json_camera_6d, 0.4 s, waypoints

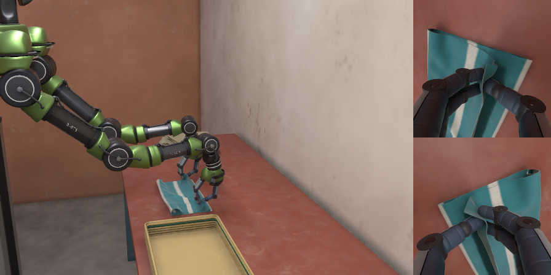R -24 246 1668, -41 88 24, -91 -38 -18, 0, tips 0 -7 142, 12 3 144, -12 3 144. L -100 174 1917, -37 93 8, 84 29 46, 0, tips 0 6 142, 12 -4 144, -12 -6 145. Base. Camera 1539, 0 -96 -28
{"right": {"position": [-0.024, 0.246, 1.668], "rotation": [0.074, 0.290, -0.954, -0.908, -0.375, -0.184], "gripper": 0.000, "thumb": [0.000, -0.007, 0.142], "index": [0.012, 0.003, 0.144], "middle": [-0.012, 0.003, 0.144]}, "left": {"position": [-0.100, 0.174, 1.917], "rotation": [-0.407, -0.238, 0.882, 0.836, 0.293, 0.464], "gripper": 0.000, "thumb": [0.000, 0.006, 0.142], "index": [0.012, -0.004, 0.144], "middle": [-0.012, -0.006, 0.145]}, "base": [0.000, 0.000, 0.000]}

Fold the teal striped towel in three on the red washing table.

{"right": {"position": [-0.016, 0.256, 1.673], "rotation": [0.074, 0.290, -0.954, -0.895, -0.404, -0.192], "gripper": 0.000, "thumb": [0.000, 0.007, 0.134], "index": [0.012, -0.008, 0.139], "middle": [-0.012, -0.008, 0.138]}, "left": {"position": [-0.092, 0.184, 1.922], "rotation": [-0.407, -0.238, 0.882, 0.824, 0.321, 0.467], "gripper": 0.000, "thumb": [0.000, -0.009, 0.134], "index": [0.012, 0.007, 0.138], "middle": [-0.012, 0.007, 0.138]}, "base": [0.000, 0.000, 0.000]}
